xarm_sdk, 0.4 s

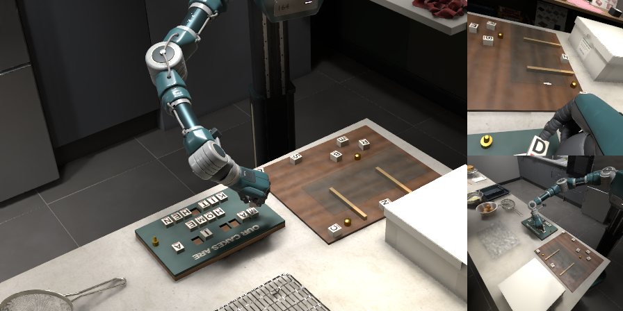R 538 -272 83, -29 7 -96, 26 97 0, 13, tips 16 26 124, 16 64 125, 7 45 63, -10 43 56, -22 42 51. Base. Camera 1990 -693 1268, -80 21 -57, 30 95 -7
arm.set_servo_cartesian([537.5, -271.7, 83.0, -179.8, -17.2, 164.9])
arm.set_gripper_position(116)
arm.move_thumb(15.6, 26.4, 124.2)
arm.move_index(15.9, 64.1, 125.3)
arm.move_middle(6.6, 44.8, 63.0)
arm.move_ring(-10.4, 42.7, 55.9)
arm.move_little(-22.0, 41.9, 50.6)
base.move(0.0, 0.0, 0.0)

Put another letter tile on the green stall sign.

arm.set_servo_cartesian([538.2, -300.0, 83.1, -180.1, -17.2, 137.8])
arm.set_gripper_position(0)
arm.move_thumb(17.1, 40.1, 120.5)
arm.move_index(17.3, 52.0, 121.6)
arm.move_middle(6.6, 44.8, 62.9)
arm.move_ring(-10.6, 42.9, 55.8)
arm.move_little(-21.6, 41.9, 50.4)
base.move(-0.2, -0.1, 0.0)
